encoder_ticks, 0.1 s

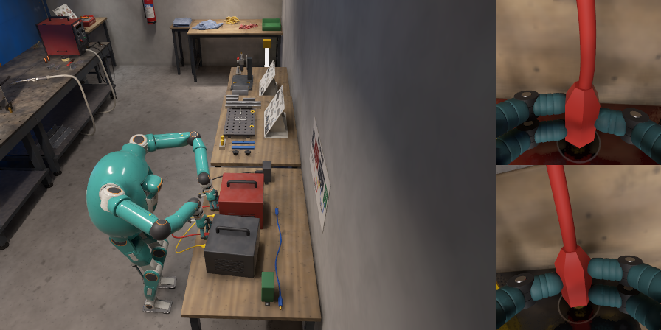R joints 82 55 -86 111 66 -72 -2, 458 -157 55, 25 -4 -97, 15 99 0, 18, tips 0 -20 131, 12 15 131, -12 15 131. L joints 89 41 -91 99 69 -68 -8, 485 70 49, 27 0 -96, 2 100 0, 17, tips 0 19 129, 12 -15 131, -12 -15 130. Torso joints 483. Base. Camera 741 -1493 1565, -3 80 -60, 100 3 -1
2986,2672,1068,3315,2796,1229,2029,18,0,-20,131,12,15,131,-12,15,131,3060,2514,1018,3179,2832,1274,1959,17,0,19,129,12,-15,131,-12,-15,130,483,0,0,2048

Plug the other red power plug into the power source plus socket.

2988,2664,1072,3278,2804,1237,2002,3,0,1,116,12,-5,115,-12,-2,122,3059,2504,1022,3139,2844,1281,1929,2,0,-1,118,12,4,118,-12,4,119,483,0,0,2048
